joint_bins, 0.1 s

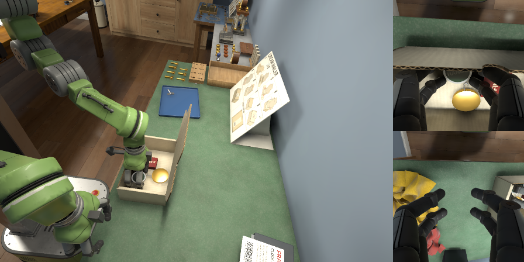R joints 21 -23 97 40 71 -149 -47, 472 -306 953, 7 15 -99, -2 99 14, 40, tips 19 -28 147, 18 28 147, -18 28 147, -18 -28 147. L joints -33 9 61 26 41 -119 -17, 506 -78 839, 0 0 -100, 0 100 0, 39, tips 19 27 147, 18 -29 147, -18 -29 147, -18 26 146. Torso joints 692. Base. Camera 661 -483 1495, 4 71 -70, 99 7 12

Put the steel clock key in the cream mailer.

128 128 128 128 128 128 128 82 128 128 128 128 128 128 128 128 128 128 128 128 128 128 132 127 131 123 130 80 128 128 128 128 128 128 128 128 128 128 128 128 128 128 128 128
